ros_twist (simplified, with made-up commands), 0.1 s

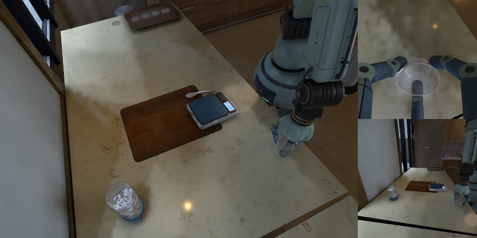R 192 302 34, 0 0 -100, -25 97 0, 38, tips 0 -25 146, 24 14 146, -24 14 146. Camera 606 503 659, -17 -58 -79, -92 38 -8

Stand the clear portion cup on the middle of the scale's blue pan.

twist: {linear: {x: 0.027, y: -0.091, z: 0.137}, angular: {x: 0.01, y: -0.01, z: -0.26}}
gripper: {position: 0.023}
thumb: {thumb_x: 0.000, thumb_y: 0.000, thumb_z: 0.000}
index: {index_x: 0.000, index_y: 0.000, index_z: 0.000}
middle: {middle_x: 0.000, middle_y: 0.000, middle_z: 0.000}
